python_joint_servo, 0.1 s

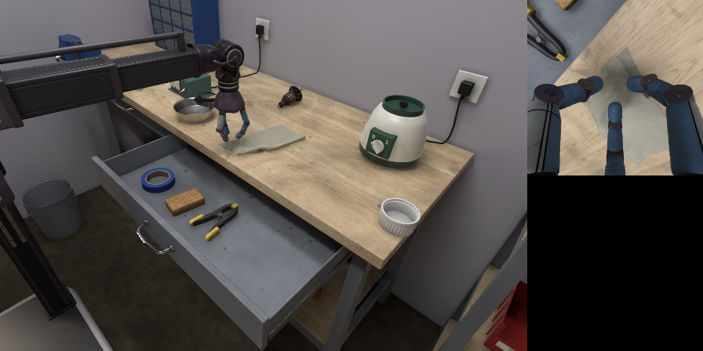R joints -81 178 178 0 -90 -25, 174 785 202, 1 -1 -100, -28 96 -1, 32, tips 0 -24 146, 21 12 146, -20 12 147. Torso joints 675. Camera 863 206 727, -54 58 -61, 72 70 3
arm.servo_j([-1.416, 0.178, 0.178, -0.009, -1.574, -0.434])
arm.gripper.move(0.032)
arm.move_thumb(0.000, -0.024, 0.146)
arm.move_index(0.021, 0.012, 0.146)
arm.move_middle(-0.020, 0.012, 0.147)
torso.move(0.675)

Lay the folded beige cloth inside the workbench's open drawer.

arm.servo_j([-1.409, 0.177, 0.177, -0.001, -1.567, 0.039])
